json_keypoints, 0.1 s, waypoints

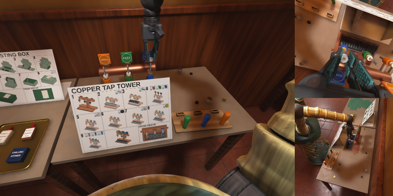R 669 -289 1021, 0 0 -100, 24 97 0, 18. Base. Camera 126 -34 1321, 66 -29 -69, -40 -92 0
{"arm": {"points": [668.8, -289.1, 1140.6, 664.5, -306.9, 1020.5, 673.4, -270.3, 1020.7]}, "base": [0.0, 0.0, 0.000]}

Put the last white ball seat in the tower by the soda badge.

{"arm": {"points": [668.5, -288.7, 1131.4, 666.6, -298.5, 1011.4, 671.5, -279.1, 1011.4]}}
